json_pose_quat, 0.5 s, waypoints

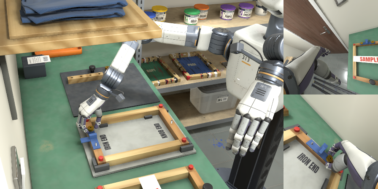R 666 -343 64, 0 0 -100, 99 -15 0, 28, tips 15 25 124, 24 68 125, 6 68 126, -10 40 65, -21 39 60. L 611 254 412, 0 0 -100, -97 -24 0, 96, tips 15 12 123, 21 -106 124, 4 -106 125, -13 -107 122, -28 -104 102. Base. Camera 1209 550 924, -56 -62 -56, -76 65 5
{"right": {"position": [0.666, -0.343, 0.064], "rotation": [0.001, 0.759, 0.652, -0.002], "gripper": 0.028, "thumb": [0.015, 0.025, 0.124], "index": [0.024, 0.068, 0.125], "middle": [0.006, 0.068, 0.126], "ring": [-0.010, 0.040, 0.065], "little": [-0.021, 0.039, 0.060]}, "left": {"position": [0.611, 0.254, 0.412], "rotation": [0.000, 0.786, -0.618, 0.002], "gripper": 0.096, "thumb": [0.015, 0.012, 0.123], "index": [0.021, -0.106, 0.124], "middle": [0.004, -0.106, 0.125], "ring": [-0.013, -0.107, 0.122], "little": [-0.028, -0.104, 0.102]}, "base": [0.000, 0.000, 0.000]}

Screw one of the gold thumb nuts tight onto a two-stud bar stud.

{"right": {"position": [0.668, -0.344, 0.065], "rotation": [-0.001, 0.561, 0.828, 0.002], "gripper": 0.020, "thumb": [0.015, 0.027, 0.124], "index": [0.024, 0.062, 0.125], "middle": [0.006, 0.063, 0.125], "little": [-0.021, 0.039, 0.059]}, "left": {"position": [0.611, 0.255, 0.412]}}
